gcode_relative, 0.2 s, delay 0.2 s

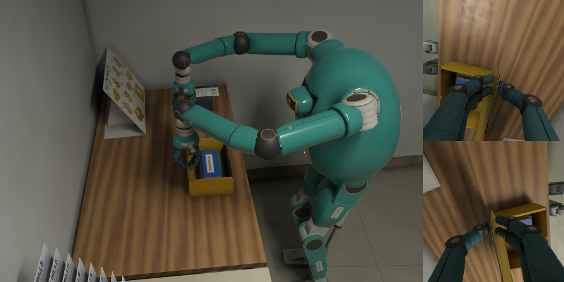R 583 -169 205, 1 1 -100, -98 20 -1, 4, tips 0 -11 146, 12 11 146, -12 9 147. L 578 168 204, 0 0 -100, 98 22 0, 3, tips 0 12 146, 12 -7 147, -12 -9 147. Base. Camera 548 1348 1238, -4 -78 -62, -100 7 -3

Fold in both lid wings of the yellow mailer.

T1 G91 G1 X-5.1 Y0.3 Z0.0 A0.0 B0.0 C-4.5 S0.5
T1 M100 (thumb) 0.0 3.0 -0.9
T1 M100 (index) 0.0 -0.1 -0.4
T1 M100 (middle) 0.0 -2.5 0.6
T2 G91 G1 X-5.4 Y-1.1 Z0.0 A0.0 B0.0 C5.0 S0.6
T2 M100 (thumb) 0.0 -9.3 -4.2
T2 M100 (index) 0.0 6.7 -3.4
T2 M100 (middle) 0.0 7.3 -3.2
